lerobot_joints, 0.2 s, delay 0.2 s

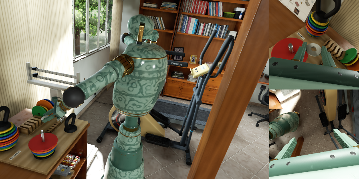R joints 102 26 72 114 34 121 -4, 84 -598 465, 0 0 -100, 0 -100 0, 110. L joints 40 75 -84 124 23 -92 -30, 389 438 220, 66 48 -58, 65 -75 12, 43. Torso joints 527. Base. Camera -352 1074 853, 29 -87 -41, -92 -37 12
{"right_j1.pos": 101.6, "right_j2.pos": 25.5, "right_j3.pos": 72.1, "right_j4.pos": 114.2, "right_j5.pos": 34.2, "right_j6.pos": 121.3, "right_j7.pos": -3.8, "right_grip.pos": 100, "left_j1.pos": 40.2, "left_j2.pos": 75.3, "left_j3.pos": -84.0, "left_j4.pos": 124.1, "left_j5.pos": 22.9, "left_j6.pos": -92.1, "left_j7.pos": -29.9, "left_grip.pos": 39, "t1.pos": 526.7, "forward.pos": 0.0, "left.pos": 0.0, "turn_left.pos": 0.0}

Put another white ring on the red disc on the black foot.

{"right_j1.pos": 101.5, "right_j2.pos": 25.5, "right_j3.pos": 72.1, "right_j4.pos": 114.1, "right_j5.pos": 34.3, "right_j6.pos": 121.3, "right_j7.pos": -3.7, "right_grip.pos": 100, "left_j1.pos": 31.2, "left_j2.pos": 78.4, "left_j3.pos": -90.7, "left_j4.pos": 116.5, "left_j5.pos": -3.6, "left_j6.pos": -91.9, "left_j7.pos": -21.8, "left_grip.pos": 30, "t1.pos": 526.7, "forward.pos": 0.0, "left.pos": -0.3, "turn_left.pos": 0.0}
